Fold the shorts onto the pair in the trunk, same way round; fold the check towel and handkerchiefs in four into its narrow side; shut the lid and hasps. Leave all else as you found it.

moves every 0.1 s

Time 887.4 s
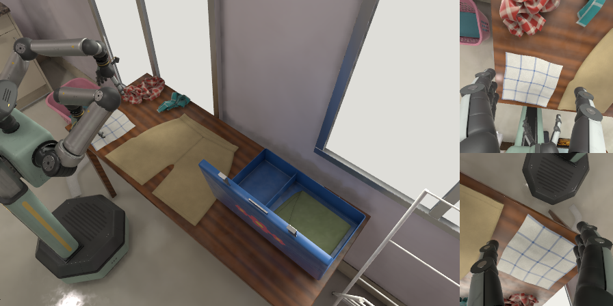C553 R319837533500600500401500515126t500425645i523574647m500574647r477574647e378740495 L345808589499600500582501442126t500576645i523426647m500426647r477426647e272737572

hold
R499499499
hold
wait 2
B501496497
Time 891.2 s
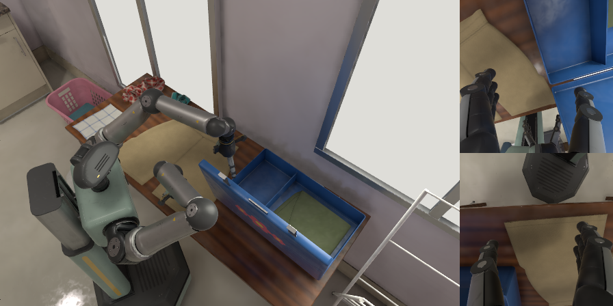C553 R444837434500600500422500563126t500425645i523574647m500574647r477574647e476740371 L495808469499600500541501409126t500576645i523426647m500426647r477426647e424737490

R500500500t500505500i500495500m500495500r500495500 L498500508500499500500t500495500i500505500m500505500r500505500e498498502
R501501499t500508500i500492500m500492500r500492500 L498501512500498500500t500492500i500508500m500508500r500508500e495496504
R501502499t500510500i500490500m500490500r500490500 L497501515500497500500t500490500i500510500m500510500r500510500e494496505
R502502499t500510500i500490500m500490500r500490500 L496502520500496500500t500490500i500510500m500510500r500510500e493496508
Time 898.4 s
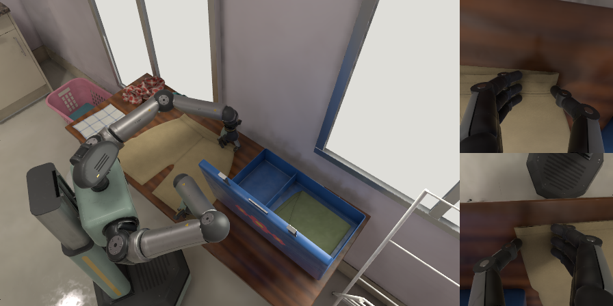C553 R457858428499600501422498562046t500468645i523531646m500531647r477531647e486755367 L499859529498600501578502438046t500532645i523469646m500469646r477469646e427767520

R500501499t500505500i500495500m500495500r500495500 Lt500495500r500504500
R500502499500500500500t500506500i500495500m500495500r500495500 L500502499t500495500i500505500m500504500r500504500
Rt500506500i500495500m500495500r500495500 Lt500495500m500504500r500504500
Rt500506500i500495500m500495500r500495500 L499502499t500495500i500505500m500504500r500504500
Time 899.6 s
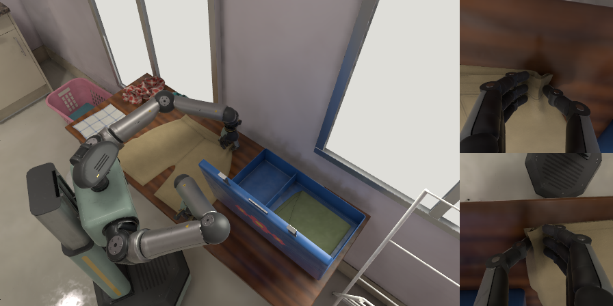C553 R457858429498600502422497562014t500485645i523518646m500518647r477518647e486756366 L499859529498600502578503438022t500519645i523480647m500479646r477479647e428767519

R499502498t500506500i500495500m500494500r500494500 Lt500495500i500505500m500504501r500505500
Rt500506499i500495500m500494499r500494499 Lt500494500i500506500m500505500r500506500
Rt500506499i500495500m500493499r500494499 Lt500494500i500506500m500505500r500506500
Rt500506500i500495500r500494500 L500502499t500494500i500506500m500505500r500506500
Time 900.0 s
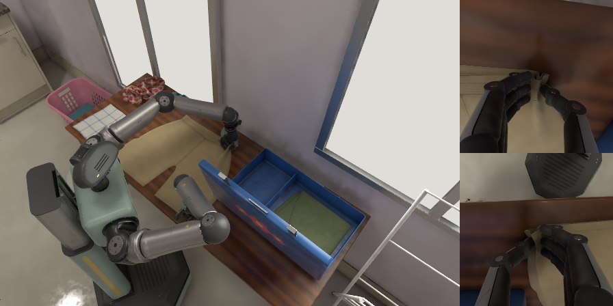C553 R457858428498600502422497562005t500490645i523514647m500513647r477513647e486756366 L499859529497600502578503438012t500514645i523485647m500484647r477484647e428767519

Rt500505500i500494500m500494500r500495500 Lt500494500i500506500m500505500r500506500
Rt500500499m500494500r500495500 L500502499t500494499i500506499m500505500r500506499
Rt500500499i500493499m500498499r500493499 Lt500493499i500506499m500505500r500506499
R500502498i500493499r500493499 Li500506500m500505500r500506500
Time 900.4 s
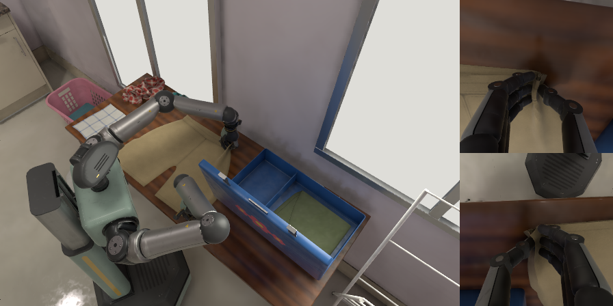C553 R457858429498600502422497562005t500490645i523511648m500512648r477510647e486755366 L499859529498600502578503438006t500510646i523489647m500487647r477488647e428767519

Ri500493499r500493499 Lt500498499i500506500m500501500
Ri500493499r500493499 Li500506500r500506500
Ri500493499r500493499 Li500507499r500507499
Ri500494500r500498499 Li500508499r500507499
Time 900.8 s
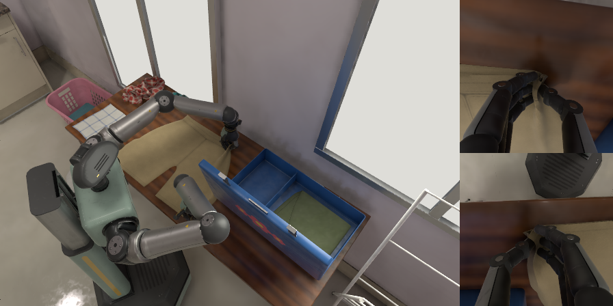C553 R457858428498600502422498562005t500490645i523505647m500512647r477506648e486755366 L499859529498600502578503438006t500511646i523494648m500487647r477493648e428767519

Rt500502499i500498499r500497498 Lr500507499
Rt500512495i500494497m500493498r500491496 Lt500488495i500507497m500506498r500507497
Rt500522488i500489493m500488495r500486493 Lt500477489i500511494m500512496r500512494
Rt500528483i500485492m500484493r500482491 Lt500470482i500515491m500516493r500516491
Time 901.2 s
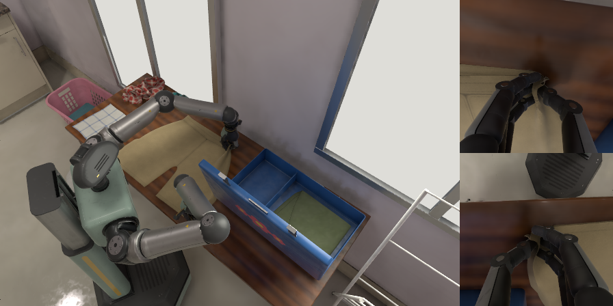C553 R457858428498600502422498562001t500494644i523499644m500513647r477502646e486755366 L499859529498600502578503438004t500509645i523500645m500488647r477496646e428767519

Ri500488494r500485492
Rt500523485i500494497 Li500509495
Li500504498
Rt500522486r500487494
R499501499 L499501500t500474484
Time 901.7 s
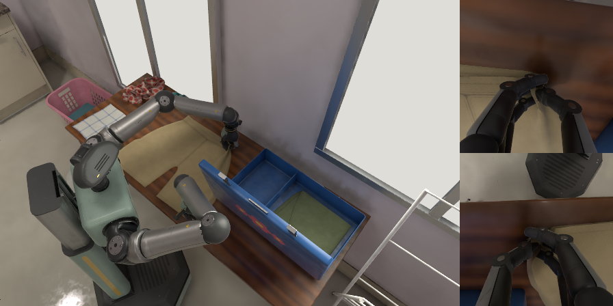C553 R457858428498600502422498562001t500495643i523491640m500514647r477501645e486755366 L499859529498600502578503438003t500507644i523509640m500487647r477497646e428767519

R498498500 L498500501
R496495501499500500500 L498498501499500498500
R495491502 L497495502498499497500
R494487503499500499500 L496492503498499497500
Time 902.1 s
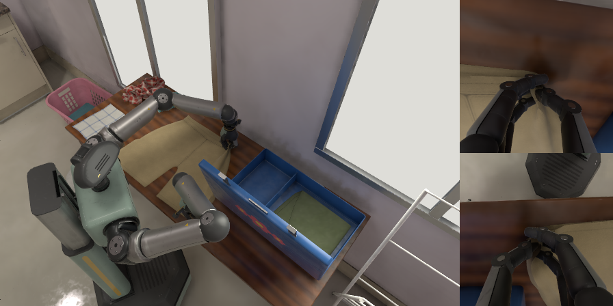C553 R456855429498600501422498562001t500495643i523491640m500514647r477500645e485754367 L498858530500600500579500438003t500507644i523509640m500486647r477497646e426766522

R492485504499499499500 L495491503497499496500r500513494
R490482505499499499500 L495489503497499495500
R490480506499499499500 L494488505496499495500
R488479507499499499500 L494487505496499494500
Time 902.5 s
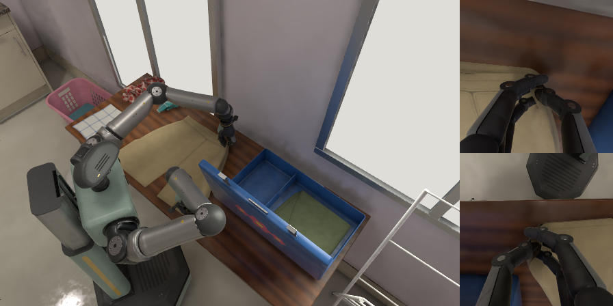C553 R452847432500600500420500560001t500495643i523491640m500514647r477499645e482749370 L496854531507600495579492439003t500506644i523509640m500486647r477498646e419763528

R488478509499499499500 L493487505496498494500
R487478509499498499500e488484510 L493487505496498494500
R487479509 L493488505496498494500
R487479509499499499500 L492488505496498494500
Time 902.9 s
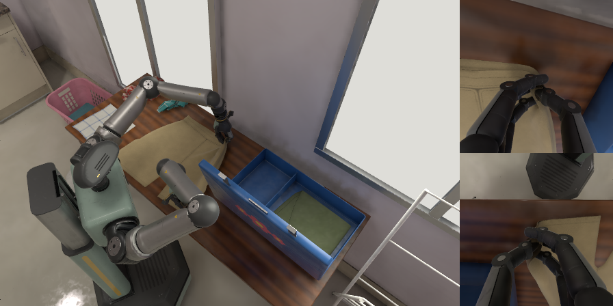C553 R447838436501600498419502559001t500496643i523491640m500514647r477498645e478742374 L494849533515598489579481442003t500506644i523509640m500486647r477498646e410762536

R487479509499498498500 L492488505496498494500
R487480510 L492489505496498494500
R487480511499498499500 L492489506496498494500
R486480511499498499500 L492489506496498494500
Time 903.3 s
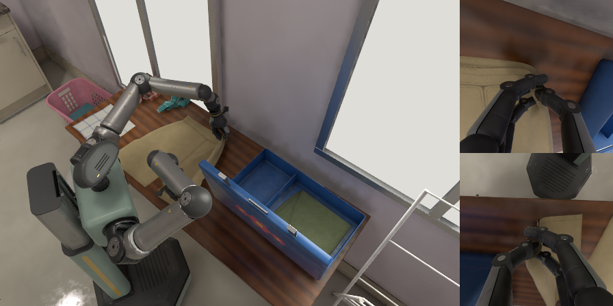C553 R441829441504600497417505556001t500496643i523491640m500515647r477497644e472736379 L490845535524596484579471446003t500506644i523509640m500486647r477498645e399763543

R486480511499499499500m500481493 L492490506496498494500
R486480511500499499500 L491491505496498494500
R485481511500498499500e483487511 L491491505496498494500
R486482511499498499500 L491491505497498494500
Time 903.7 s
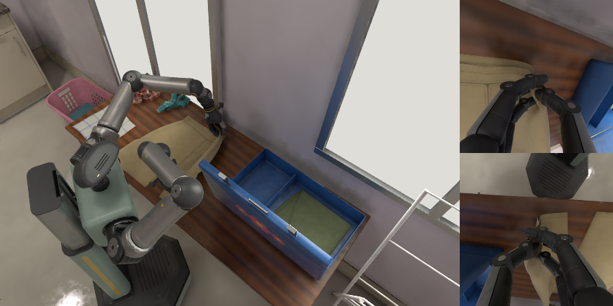C553 R435821447505600496416507554001t500497643i523491640m500515647r477496644e466731384 L487841538533592479577461450003t500506644i523509640m500486647r477498645e389764549

R487484510499498499500 L491492505497499495500
R488486509 L493494504497499496500
R491489507500499499500e485491507 L495495503498499497500
R493492505e485489504 L496496502498499497500
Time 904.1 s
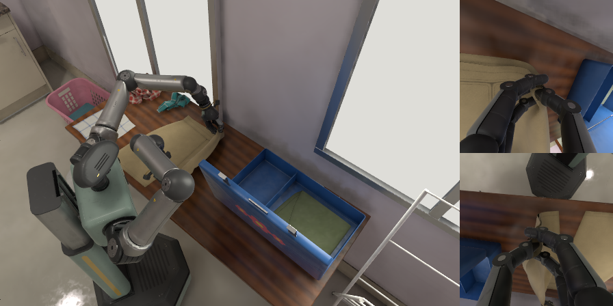C553 R431815451507600495415508552001t500497643i523491640m500515647r477495643e459726388 L484839540539589476576455453003t500506644i523509640m500486647r477498645e382766552

R494493504e487491502 L496497501
R495495502e491494501 L497498501
hold
R500499498500500500500 L499499499500499499500
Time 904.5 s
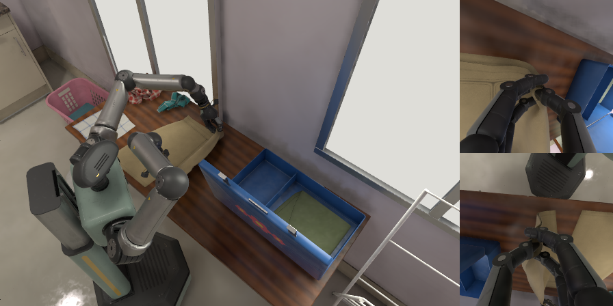C553 R429814452507600495415509552001t500497643i523491640m500515647r477495643e455723388 L484839541540588476575453453003t500506644i523509640m500486647r477498645e379767553

L499499499
R499499499 L499499499500500500500
hold
L500499499
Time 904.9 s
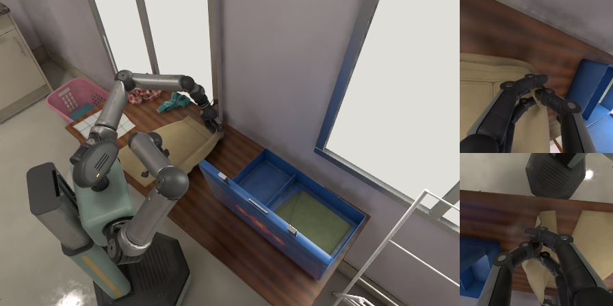C553 R429814452507600495415509552001t500497643i523491640m500515647r477495643e455723388 L483839541540588475575453454003t500506644i523509640m500486647r477498645e379767553

hold
hold
hold
hold
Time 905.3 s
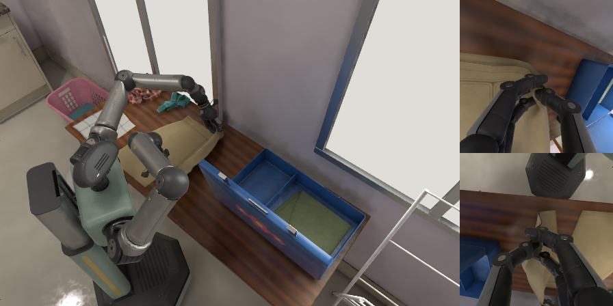C553 R429814452507600495415509552001t500497643i523491640m500515647r477495643e455723388 L483839541540588475575453454003t500506644i523509640m500486647r477498645e379767553

hold
hold
hold
hold
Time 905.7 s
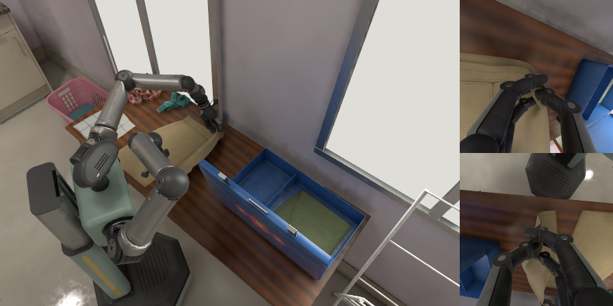C553 R429814452507600495415509552001t500497643i523491640m500515647r477495643e455723388 L483839541540588475575453454003t500506644i523509640m500486647r477498645e379767553

B498504498
B494512493
B488523487
B483533481
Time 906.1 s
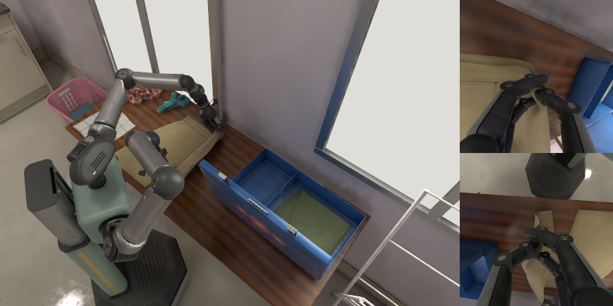C553 R425814455506600495417508555001t500497643i523491640m500515647r477495643e450723390 L482839542539589475574453451003t500506644i523509640m500486647r477498645e377767557

B479542477
B475549473
B473554470
B473556469
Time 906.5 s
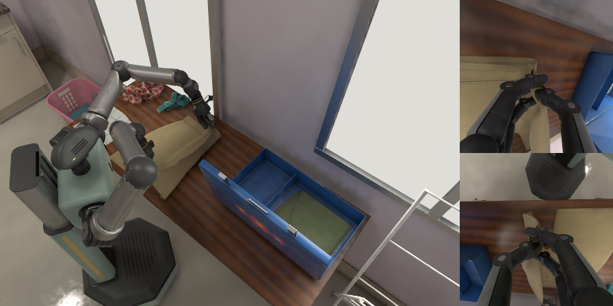C553 R409814466506600494422509561001t500497643i523491640m500515647r477495643e430723398 L473839548537588471569453445003t500506644i523509640m500486647r477498645e371767570

B473557469
B473555470
B475551471
B479543475
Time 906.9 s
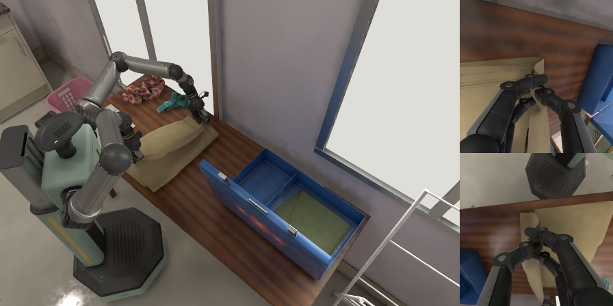C553 R393814480506600493427509568001t500497643i523491640m500515647r477495643e408723410 L465839556534588468564453439003t500506644i523509640m500486647r477498645e366767587

B482536480
B486526485
B491517490
hold
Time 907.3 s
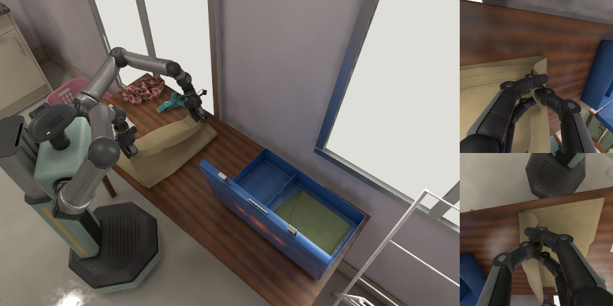C553 R387814486505600493430509571001t500497643i523491640m500515647r477495643e397724416 L462839558533588466562453437002t500506644i523509640m500486647r477498645e364767595

hold
hold
hold
hold
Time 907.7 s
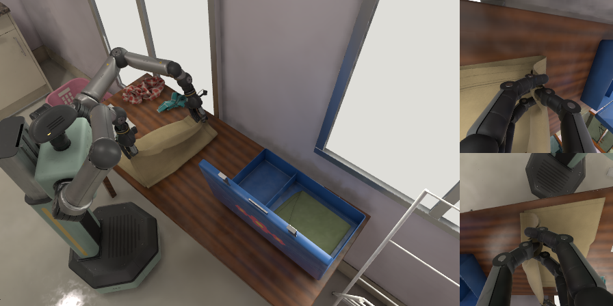C553 R388814485505600493430508571001t500497643i523491640m500515647r477495643e397723417 L462839558533588467562453437002t500506644i523509640m500486647r477498645e364767596

hold
hold
hold
hold
